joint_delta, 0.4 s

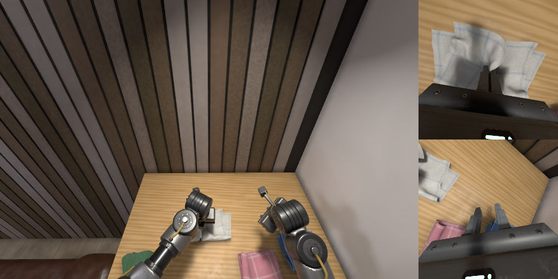R joints 4 6 -10 117 -9 -88 -24, 512 -218 960, 53 0 -85, 60 -71 37, 30. L joints 21 -7 -33 77 5 -88 28, 530 33 853, 19 -1 -98, -2 -100 0, 2. Torso joints 901. Base. Head 0 38. Camera 137 0 1609, 79 0 -62, 0 -100 0

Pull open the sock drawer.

R500501499500500501501500 L495516479565508472510498 B500500500
